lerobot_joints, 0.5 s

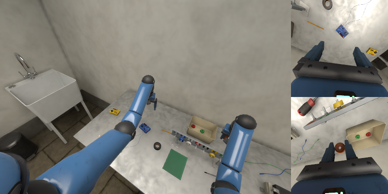R joints 23 23 100 -2 -111 9, 545 -420 232, 17 -11 -98, 54 84 0, 34. L joints -12 51 61 0 -111 12, 681 92 287, 0 0 -100, 0 100 0, 94. Torso joints 766. Base. Camera 113 13 899, 73 12 -67, 17 -99 0
{"right_j1.pos": 22.6, "right_j2.pos": 22.9, "right_j3.pos": 99.9, "right_j4.pos": -2.4, "right_j5.pos": -110.9, "right_j6.pos": 9.0, "right_grip.pos": 36, "left_j1.pos": -11.6, "left_j2.pos": 50.7, "left_j3.pos": 60.7, "left_j4.pos": 0.0, "left_j5.pos": -111.4, "left_j6.pos": 11.6, "left_grip.pos": 100, "t1.pos": 765.8, "forward.pos": 0.0, "left.pos": 0.0, "turn_left.pos": 0.0}

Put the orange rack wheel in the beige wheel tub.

{"right_j1.pos": 22.7, "right_j2.pos": 22.6, "right_j3.pos": 100.4, "right_j4.pos": -2.3, "right_j5.pos": -111.0, "right_j6.pos": 8.9, "right_grip.pos": 0, "left_j1.pos": -11.6, "left_j2.pos": 50.4, "left_j3.pos": 61.5, "left_j4.pos": 0.0, "left_j5.pos": -111.8, "left_j6.pos": 11.5, "left_grip.pos": 100, "t1.pos": 765.8, "forward.pos": 50.6, "left.pos": 4.0, "turn_left.pos": 7.7}
